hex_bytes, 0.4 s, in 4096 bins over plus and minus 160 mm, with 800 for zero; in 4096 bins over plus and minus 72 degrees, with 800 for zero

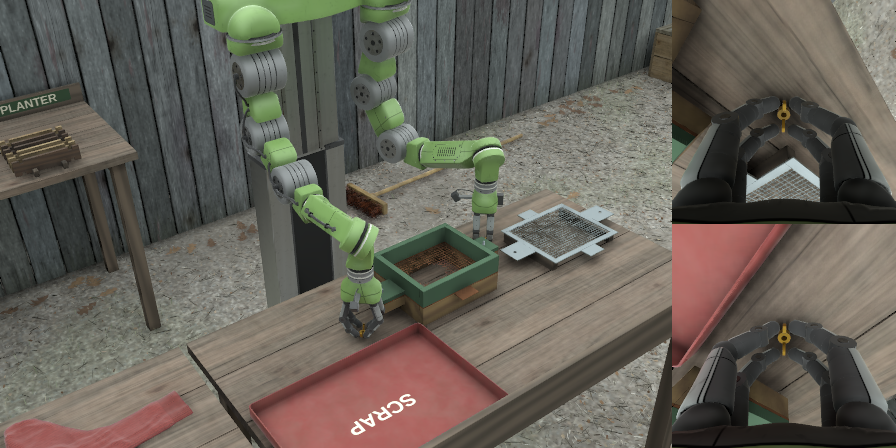R 5 1128 1367, 0 100 0, -98 0 19, 9, tips 18 -12 146, 18 13 147, -18 12 147, -18 -13 147. L 351 1128 1747, 0 100 0, 19 0 98, 10, tips 18 13 147, 18 -13 146, -18 -13 146, -18 13 146. Base. Camera 1150, -3 52 85, 100 5 0

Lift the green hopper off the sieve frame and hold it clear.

7BD7E5627800800816A3680074F8018008A08008008A77FF8007668007DB7DC6AE7FE8028D98288009217F58006D78018006D1801800926800800800800
